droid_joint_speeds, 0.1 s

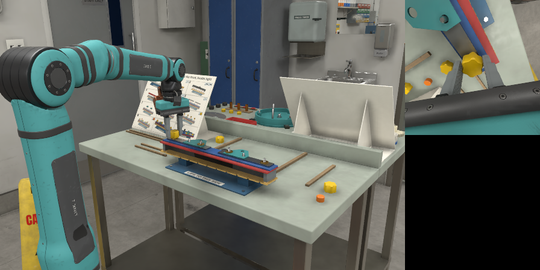R joints -3 -8 108 0 80 -54, 575 25 108, 0 0 -100, -84 54 0, 35. Base. Camera -461 -635 477, 85 44 -30, 46 -89 -3

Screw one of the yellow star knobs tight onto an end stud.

[-0.01, 0.00, 0.00, 0.00, 0.00, 2.07, 1.00, 0.000, 0.000, 0.00]
